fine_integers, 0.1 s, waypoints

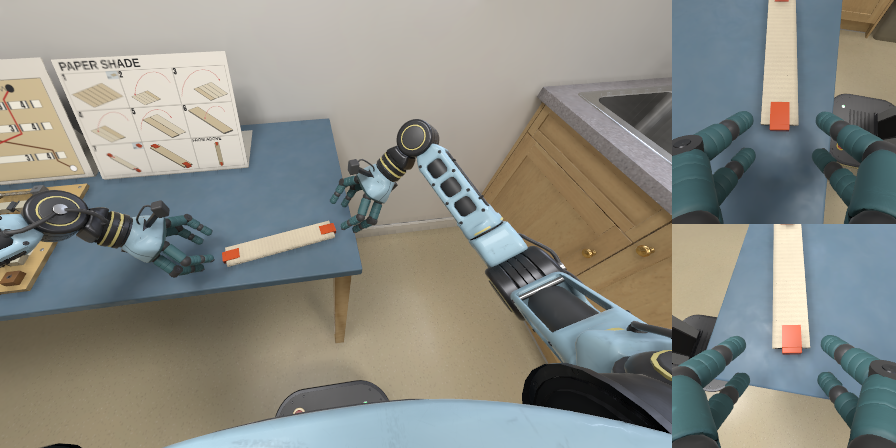R 499 -83 930, -11 63 -77, 98 18 0, 62, tips 19 -40 131, 19 39 131, -19 39 131, -19 -40 131. L 444 235 931, 12 -63 -77, -98 -19 0, 52, tips 19 34 131, 19 -34 131, -19 -34 131, -19 34 131. Base. Camera 126 -9 1408, 58 -8 -81, -13 -99 0
49872,-8276,93044,-16351,-19497,-5882,6215,1858,-3951,13078,1857,3884,13121,-1857,3901,13090,-1857,-3987,13085,44367,23464,93082,20028,-16603,7315,5159,1876,3423,13110,1857,-3357,13117,-1857,-3422,13116,-1857,3420,13104,0,0,0

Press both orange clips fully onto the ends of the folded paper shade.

50892,-8278,93988,-16323,-19522,-5886,6285,1858,-3971,13078,1857,3871,13127,-1857,3920,13078,-1857,-4043,13085,45111,23792,93991,20020,-16609,7320,5173,1875,3443,13111,1857,-3393,13120,-1857,-3412,13123,-1857,3500,13116,-2,29,2
